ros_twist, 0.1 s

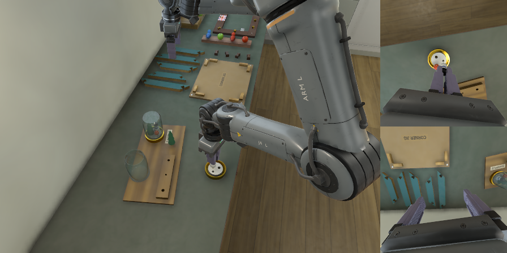R 298 -255 1046, 0 0 -100, 0 100 0, 94. L 107 170 917, 0 1 -100, 47 88 0, 10. Base. Camera 83 683 1657, 12 -65 -75, -99 -14 -4

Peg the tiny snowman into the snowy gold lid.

right_twist: {linear: {x: 0.000, y: 0.000, z: 0.000}, angular: {x: 0.00, y: 0.00, z: 0.00}}
right_gripper: {position: 0.094}
left_twist: {linear: {x: -0.004, y: 0.001, z: -0.083}, angular: {x: 0.00, y: 0.00, z: 0.00}}
left_gripper: {position: 0.000}
cmd_vel: {linear: {x: 0.000, y: 0.000}, angular: {z: 0.00}}
